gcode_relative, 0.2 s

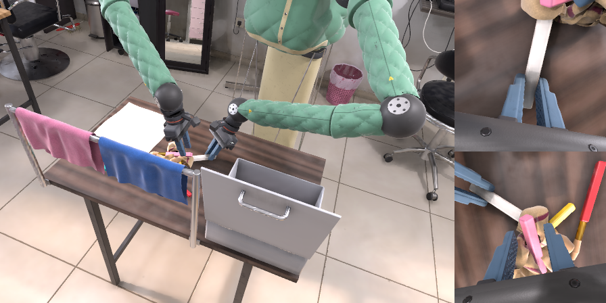R 702 27 846, -8 26 -96, 95 31 0, 34. L 618 76 787, 45 -21 -87, -42 -91 0, 15. Camera 1330 587 1653, -62 -38 -69, -60 80 10

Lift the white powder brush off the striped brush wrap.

T1 G91 G1 X0.1 Y2.0 Z-12.3 A0.1 B-0.2 C0.1 S33.7
T2 G91 G1 X0.0 Y0.1 Z0.0 A0.0 B0.0 C0.0 S8.2
